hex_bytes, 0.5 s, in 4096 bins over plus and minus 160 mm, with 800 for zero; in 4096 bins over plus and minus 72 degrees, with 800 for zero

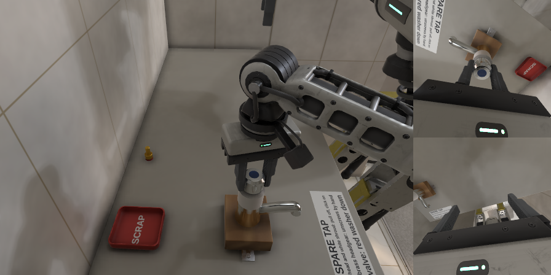R 145 204 711, 0 100 0, 12 0 99, 110. L 83 380 332, 1 100 0, -98 1 -20, 37. Base. Camera 526, 0 64 76, 100 0 0

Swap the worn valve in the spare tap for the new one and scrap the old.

7F98048018008008000007337645837F77FE9DDC19800800800
